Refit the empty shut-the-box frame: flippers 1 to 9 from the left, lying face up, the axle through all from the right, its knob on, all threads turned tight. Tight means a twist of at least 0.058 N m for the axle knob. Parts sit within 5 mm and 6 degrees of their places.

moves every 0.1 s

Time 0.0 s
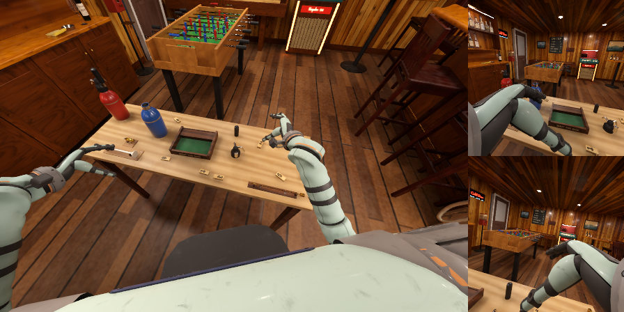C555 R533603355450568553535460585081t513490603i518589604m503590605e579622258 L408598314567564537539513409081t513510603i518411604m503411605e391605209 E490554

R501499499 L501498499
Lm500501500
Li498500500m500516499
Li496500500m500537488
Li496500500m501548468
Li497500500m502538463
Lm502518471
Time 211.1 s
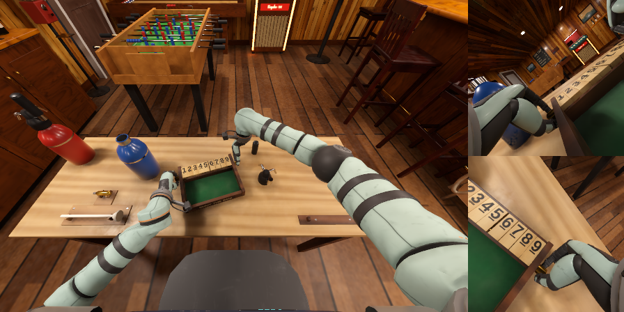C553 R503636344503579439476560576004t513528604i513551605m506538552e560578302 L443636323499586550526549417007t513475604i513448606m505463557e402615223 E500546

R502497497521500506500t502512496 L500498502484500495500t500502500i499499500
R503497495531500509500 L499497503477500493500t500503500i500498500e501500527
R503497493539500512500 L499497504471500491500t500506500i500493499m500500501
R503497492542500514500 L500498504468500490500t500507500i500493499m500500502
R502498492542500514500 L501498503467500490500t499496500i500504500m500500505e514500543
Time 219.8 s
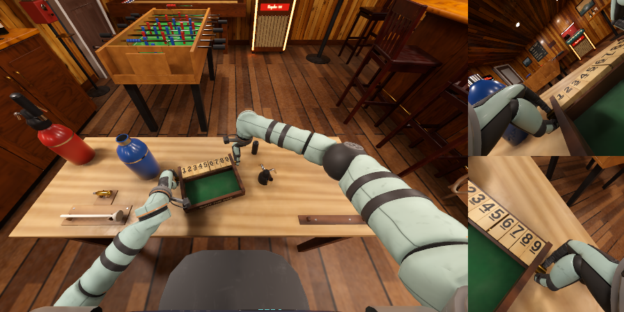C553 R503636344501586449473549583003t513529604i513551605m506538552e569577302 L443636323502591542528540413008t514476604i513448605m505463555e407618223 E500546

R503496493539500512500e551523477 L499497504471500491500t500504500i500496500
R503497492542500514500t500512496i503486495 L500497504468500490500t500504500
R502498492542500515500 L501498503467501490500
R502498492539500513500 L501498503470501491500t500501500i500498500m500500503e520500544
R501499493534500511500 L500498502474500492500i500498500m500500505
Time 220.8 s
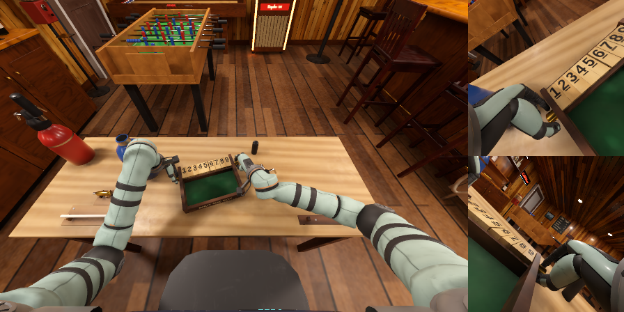C553 R503636343470584544474448581004t513528604i515551605m506538552e591603275 L443636324526591468527461412015t513480604i513442605m505464561e418618253 E500546

R500498499
L500498499
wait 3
R500497499
R500496499
hold
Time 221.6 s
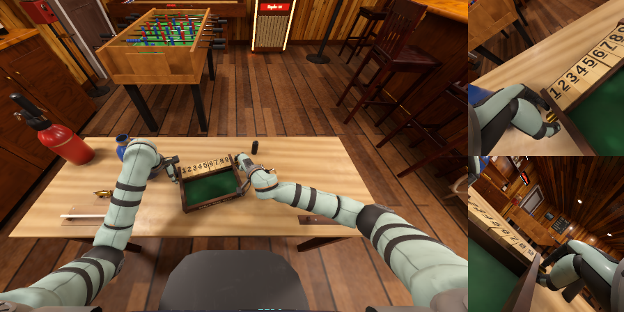C553 R503636343470584545474447581004t513528604i515551605m506538552e591604275 L443636324526591468527461412016t513480604i513441605m505464562e418618253 E500546

hold
Rt501513496
hold
Lt500496500i500503500
L500499498500499500500
R501498499500499500500 L500499497t500496500i500503500
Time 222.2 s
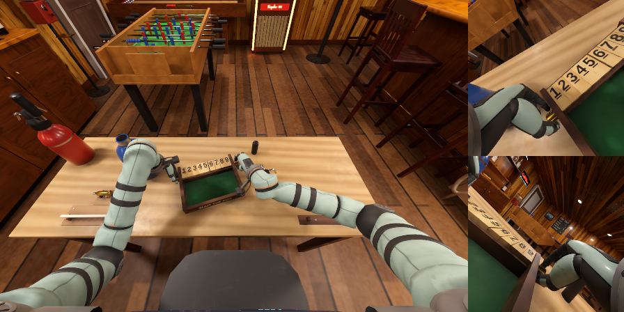C553 R503636343470584545474448581004t514527604i515550605m506538552e591603275 L443636324526591468528461412012t513477604i513443605m505464562e418618252 E500546

Lt500496500i500503500
R500497499498499499500 L501498498501500501500i500503500
R500497499493500498500 L501498498505500502500t500497500i500504500
R500496501485500496500e499480522 L500498497511499503500t500497500
R499496503477500493500e495468534 L500497496518499505500t500501500i500504500
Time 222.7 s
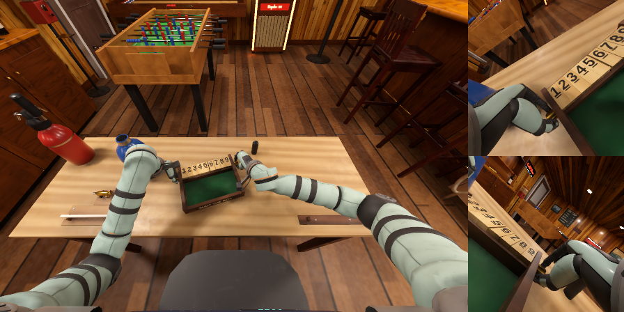C553 R503636343474592530471463588004t514527605i515550605m506538552e591599280 L443636323522595480530473409007t513474604i513446605m505464562e417619249 E500546

R499496504469500490500 L501498495524500508500t500499500i500502500
R499496504463500488500 L501499495528500509500t500494498i501507498m500500499
R498497505460500487500 L501499494530500509500t501487496i502510496m500500497
R498498506459500486500t501514495i500488495 L501500494531500510500t501487496i502511496e482495460
R498498505462499488500 L501500495529500509500t501487496i502511496m500500497e486494466
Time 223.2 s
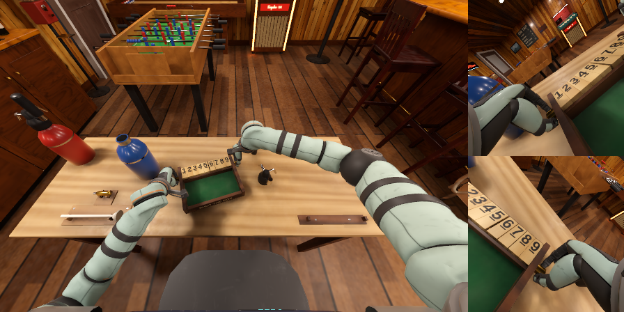C553 R503637344497592462471536589004t514527604i514550605m506538552e577578300 L443636323504595532530529409004t514473604i514448605m506463559e409619228 E500546

R499498504468500490500 L501500495525500507500m500500497e493496473
R499498502477500493500 L501500496518500505500t500488496e498498481
R500497500487500496500 L501500497510501503500i501512496m500500497
R501497499495500498500 L501499498505501502500t500494498i500506498m500500499
R501497498500500500500 L501498499501500500500t500501500i501500500m500500501
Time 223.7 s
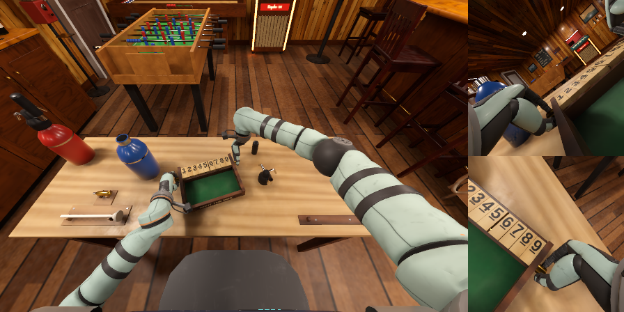C553 R503636344505576436475563573003t513529604i513551605m506538552e559574304 L443636322498585553526552418005t514473604i514448605m506463556e408618218 E500546

R501497498507500502500 L500498500495499498500i501499500
R502497498516500505500t502511496 L500497501488499496500t500501500i500498500m500500502
R503496496526500508500 L499497502480500494500t500502500i500498500
R504497494535501511500 L499497503473500492500t500503500i500497500e507504533
R503497493540500514500e548526475 L500497504469500491500t500503500i500497500
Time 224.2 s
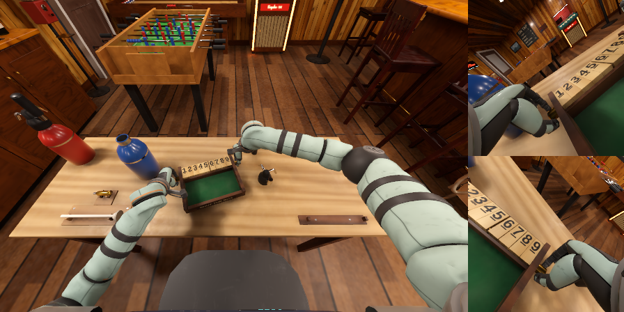C553 R503636344493597477470520593003t514528604i513551605m506538552e578577301 L443636323508597521532517407010t514476604i514445605m506463558e410619227 E500546

R502497492543499515500 L501497504467501490500i500498500
R502498492541500514500 L501498503469501490500t499496500i498503500m500500504
R501498492537500513500 L500498503472500491500i498503500
R501499493529500510500 L499499502478500493500
R500499495519500506500e503522476 L500499500486501496500t499497500i500504500
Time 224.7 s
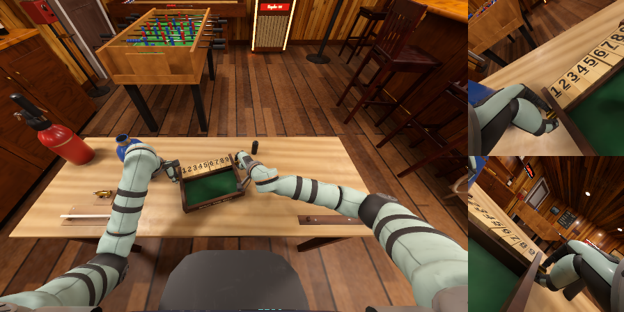C553 R503636343471587539472454584004t514528604i513551605m506538552e592599280 L443636323525593472529465411007t513474604i513446605m506464562e421620249 E500546

R500499496511500503500e500511488 L500498499492501498500t500501500i500501500
R500499498 Lt500496499i501505499
R500498499499500500500 L500499498501500501500t501491497i502510497m500500498
R500497500493500498500 L500499498506500502500t501487496i502513496m500500497
R500497502486501495500 L500498497512499504500
